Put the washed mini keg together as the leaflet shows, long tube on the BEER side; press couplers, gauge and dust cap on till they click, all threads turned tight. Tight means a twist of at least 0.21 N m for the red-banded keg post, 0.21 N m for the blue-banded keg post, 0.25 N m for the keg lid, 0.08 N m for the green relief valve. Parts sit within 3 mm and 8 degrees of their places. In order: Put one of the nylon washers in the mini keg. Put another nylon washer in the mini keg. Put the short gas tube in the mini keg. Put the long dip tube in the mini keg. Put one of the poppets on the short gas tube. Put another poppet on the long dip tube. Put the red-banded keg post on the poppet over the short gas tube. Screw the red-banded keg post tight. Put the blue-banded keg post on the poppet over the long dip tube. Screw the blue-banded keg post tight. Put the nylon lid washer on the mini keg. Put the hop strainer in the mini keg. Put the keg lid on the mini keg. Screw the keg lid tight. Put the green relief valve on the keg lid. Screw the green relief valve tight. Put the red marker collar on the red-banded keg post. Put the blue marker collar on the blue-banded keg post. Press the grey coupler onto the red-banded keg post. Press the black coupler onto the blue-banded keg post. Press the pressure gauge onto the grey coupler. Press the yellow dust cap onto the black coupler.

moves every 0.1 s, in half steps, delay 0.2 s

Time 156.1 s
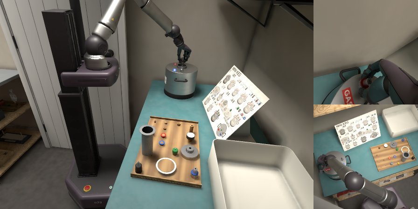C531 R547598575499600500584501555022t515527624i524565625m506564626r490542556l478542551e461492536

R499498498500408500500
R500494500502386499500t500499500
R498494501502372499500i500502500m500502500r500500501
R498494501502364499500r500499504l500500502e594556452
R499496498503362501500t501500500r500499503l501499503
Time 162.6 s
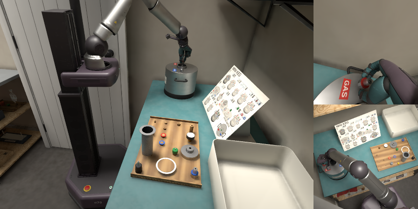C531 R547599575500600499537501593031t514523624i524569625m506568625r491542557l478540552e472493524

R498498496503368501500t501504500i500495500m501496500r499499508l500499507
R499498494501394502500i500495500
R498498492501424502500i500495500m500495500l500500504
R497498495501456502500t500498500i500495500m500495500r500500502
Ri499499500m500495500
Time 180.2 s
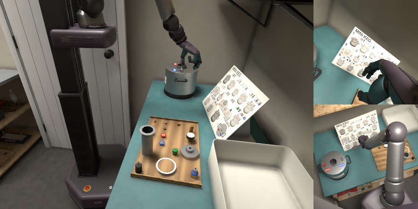C531 R545579484500600500599500488039t515520624i524574625m507574625r490540566l479540559e480448470

R493554363500528500500
R493554363499526498500
R493556363499526498500
R491556364499526498500
R491556364500528500500
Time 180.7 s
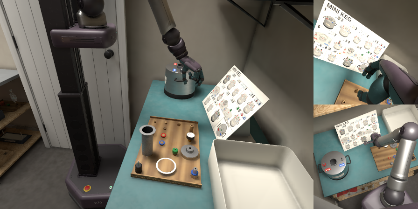C531 R544591457500600500595500469039t515520624i524574625m507574625r490540566l479540559e478460449

R491556364500528500500
R494558365500528500500
R494558365499526498500
R494558365499526498500
R492558366499526498500
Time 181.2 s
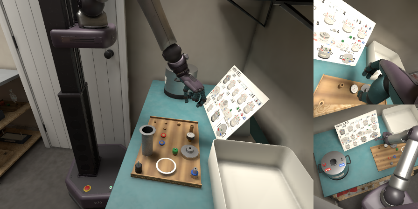C531 R543602430500600500588500452039t515520624i524574625m507574625r490540566l479540559e475472435

R492558366500528500500
R493560368500528500500e515568486
R493560368498528501500e522570494
R494562369497526499500e530576503
R492562370497526499500
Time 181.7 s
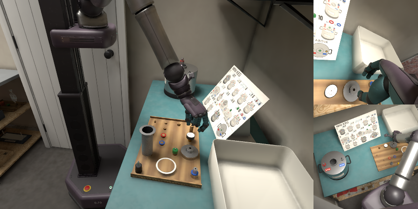C531 R542614402500600501577500437039t515520624i524574625m507574625r490540566l479540559e474485428

R492564375497526499500
R492564384497526499500
R497558412497520499500
R500548442499514498500
R504530471
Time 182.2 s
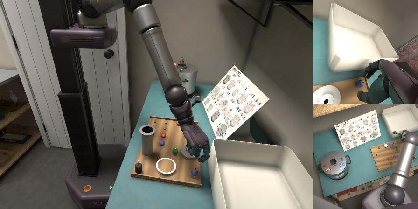C531 R541628377500600500565500424039t515520624i524574625m507574625r490540566l479540559e483502431

hold
hold
hold
R496500502
hold
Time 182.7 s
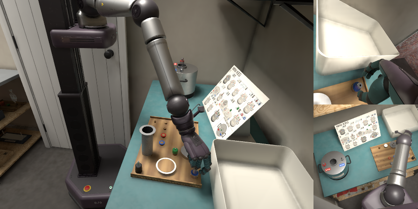C531 R542633371501600500561500421039t515520624i524574625m507574625r490540566l479540559e489513437

R496506502
R495520503
R495536504
R495548504
R497550504
R499546503
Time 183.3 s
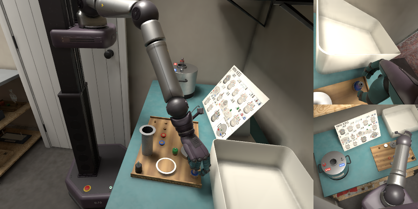C531 R541636371501600500561500421039t515520624i524574625m507574625r490540566l479540559e489516437

R498534501
hold
hold
hold
Rt500505500i500495500m500495500
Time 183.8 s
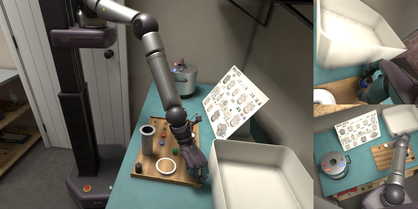C531 R541645372501600500561500421039t515520624i524574625m507574625r490540566l479540559e489526440

hold
Rt500505500i500495500m500495500
Rt500504500i500495500m500495500
Rt500504500i500495500m500495500
Rt500504500i500495500m500494500
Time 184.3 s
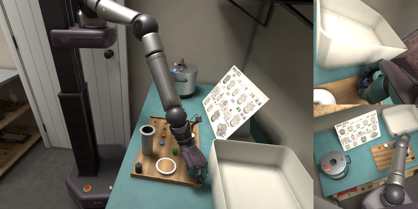C531 R541645372501600500561500421030t515525624i524569625m507569625r490540566l479540559e489527440

Rt500499500i500499500m500494500
Rt500504499i499497499m500498499
Rt501514496i499494498m499495497r500501498l500500498
Rt502523493i498490497m499492496r500500497
Rt502524493i499490497m499491496r500500497l501500497
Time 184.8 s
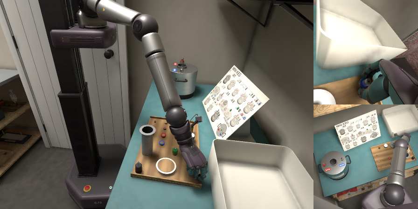C531 R541645371501600500561500421024t515525625i524565625m507563626r490540566l479540559e489527440

Rt502523493i498489497m500490496r500500497
Ri498488497r500500497l501501498
Ri498488496r500500497l500500498
Rr500500497l500500498
hold
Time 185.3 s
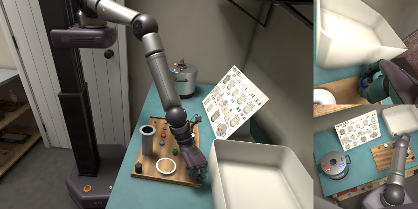C531 R541645372501600500561500421021t515528624i524565626m506564625r490540562l479540556e489527440

Rr500501497l500501498
hold
R497498504
R497498508r500501498l500501498
hold
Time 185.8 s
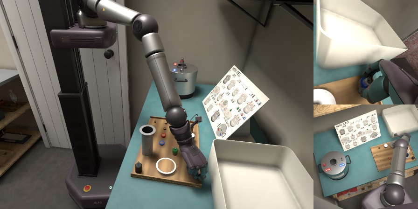C531 R541645372501600500561500421021t515528624i524565625m506564625r490541558l479541553e489527440

hold
Rr499502499
hold
hold
R499484503
R496470506
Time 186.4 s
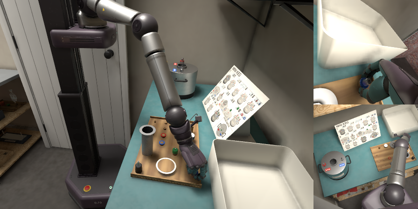C531 R541645372501600500561500421021t515528624i524565625m506564625r490543556l478542551e488526439

R496454524498498501500
R494448552500494500500e459410444
R498440586500488500500
R503434615500484500500
R507430632500482500500e463404469
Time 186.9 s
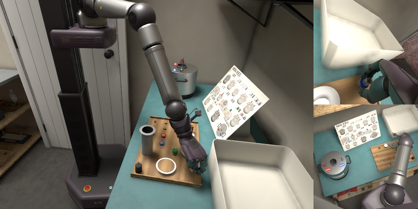C531 R540639376500600500562500422021t515528624i524565625m506564625r490543556l478542551e486517435

R507432641500482500500e476412487
R503438643502482499500e487420500
R501442642502484499500e495430509
R498442641502484499500e501434515
R499444643500484500500e510438524
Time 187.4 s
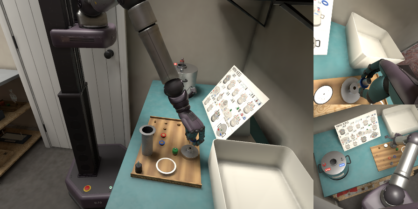C531 R542626402500600499571499429021t515528624i524565625m507564625r490543556l478542551e478499427

R498444641500484500500e515442531
R498446641500484500500e520446537
R501446642501484502500
R498448641501484502500
R499448643501484502500
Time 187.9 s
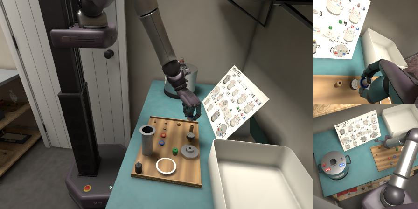C531 R542615430501600499578499437021t515528624i524565625m507564625r490543556l478542551e479486432

R499450643500484500500
R499450643500484500500e531458558
R501450642500482500500e532460565
R499452643500482500500e533462568
R499452643500484500500e532464569
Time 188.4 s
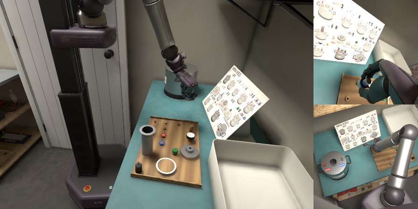C531 R542606458500600499584499446021t515528624i524565625m507564625r490543556l478542551e485477441

R499452643500484500500e531468572
R499454643501484502500e527470574
R499454643501484502500e526472576
R499454643500484500500e524476577
R499456643500484500500e523478578
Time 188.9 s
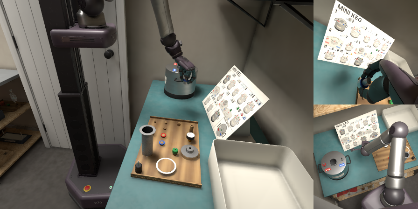C531 R542596486500600499590499456021t515528624i524565625m507564625r490543556l478542551e491470455

R499458643500484500500
R500460645502484499500
R499460643500484500500
R499468639500484500500
R499476625500486500500
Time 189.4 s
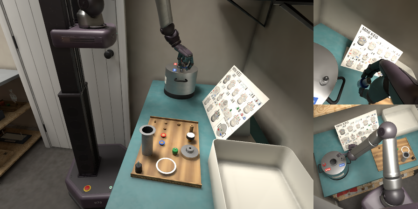C531 R542588515501600499594499466021t515528624i524565625m507564625r490543556l478542551e495466471

R499494594500488500500
R497510562
R497516530
R497510512502498499500
hold
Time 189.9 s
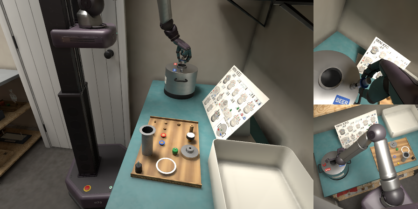C531 R542586536500600499597500474021t515528624i524565625m507564625r490543556l478542551e499467484

R497500499
hold
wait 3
R499498494
hold
hold
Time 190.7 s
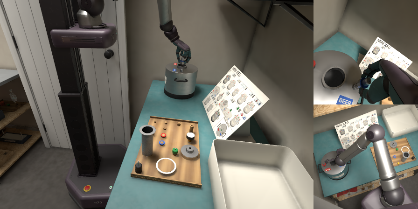C531 R542587537501600500597499475021t515528624i524565625m507564625r490543556l478542551e500468486

hold
hold
hold
R497500499e494484525
Re486466554
Re478452578
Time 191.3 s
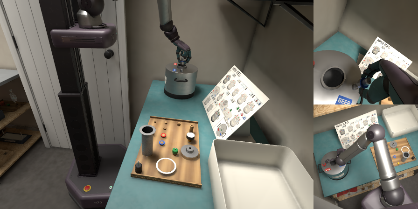C531 R543587536501600500597499475021t515528624i524565625m507564625r490543556l478542551e500468485

Re472450587
Re467454592
Re465460593
Re463466594
Re464474586
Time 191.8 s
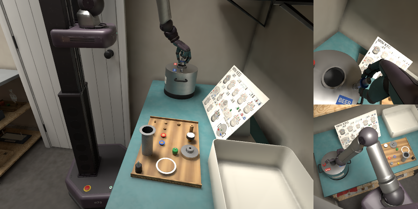C531 R542588536501600500597499475021t515528624i524565625m507564625r490543556l478542551e496461498

hold
hold
R498496496
hold
hold
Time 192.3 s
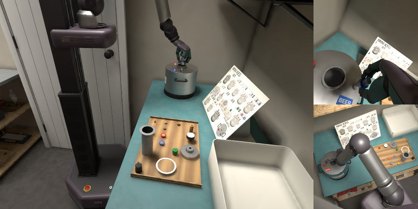C531 R542587537501600500597499475021t515528624i524565625m507564625r490543556l478542551e490456513

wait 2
R498500496504500500500
R499504494506500499500
R499508494
R497512495
R498512496
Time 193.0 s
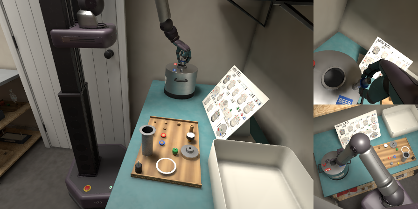C531 R543587536501600501597500475021t515528624i524565625m507564625r490543556l478542551e490456512

R498514496
R499514498
R498514496
R497512499
R496512497
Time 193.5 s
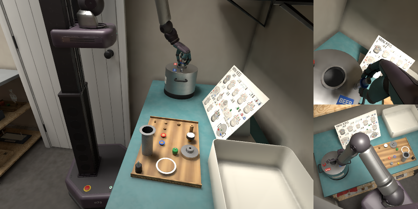C531 R543590536501600502597500475021t515528624i524565625m507564625r490543556l478542551e492458512

R496514497
R496514497
R499514498
R499512498
R499510498
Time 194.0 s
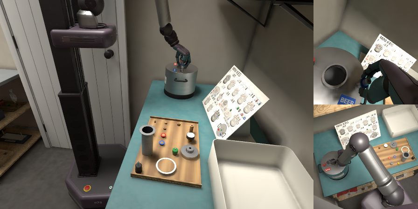C531 R542593536501600502597500475021t515528624i524565625m507564625r490543556l478542551e493460512

R498508496
R498508496
R499508498
R497508499
R497506499
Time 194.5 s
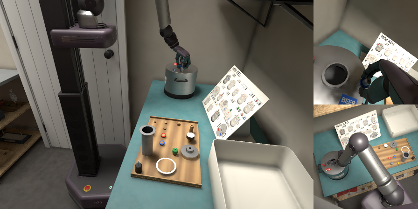C531 R543596536501600502597500475021t515528624i524565625m507564625r490543556l478542551e495462512

R497506499
R496506497
hold
R498502496
hold
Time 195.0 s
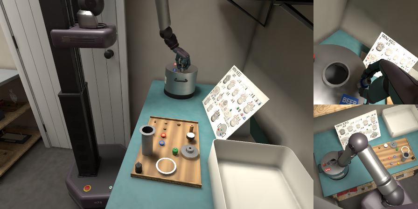C531 R543597536501600502597500475021t515528624i524565625m507564625r490543556l478542551e496464512

hold
R500498500498514501500t501521493i499489497m499491497e496502524
R503498501496532502500t500519494i499490497m499492497
R503498501496568502500t500518495i499491498m499493498
R503498501496602502500t502517495i498492498
R502498499498626501500t504517495i498494498m500494497e517548530
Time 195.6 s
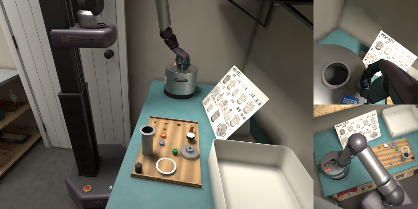C531 R543598536501600502595500469021t514528624i525564625m506564625r490543556l478542551e495464515

R499498498499638503500t506517496i499496499m500495498
R497498499501642502500t507517496
R497498499501642502500e533576504
R497498499501642502500
R499500498501634502500t505512497i499496499m500496498
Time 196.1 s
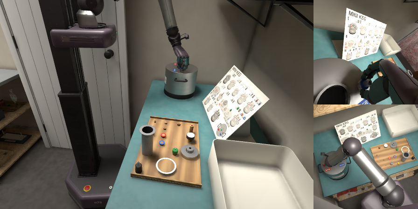C531 R543598536501600500545500411021t511527624i524563625m505563625r490543556l478542551e498473521

R499500498501594502500t501503499i500498499m500498499
R499500498500540500500t499498500i500501500m500501500
R499498498500470500500t500496500i500503500m500502500e496488497
R499498498500416500500t501494500i500505500m500504500
R499498498500382500500t503495500i500506500m500506500r500498504l500498504
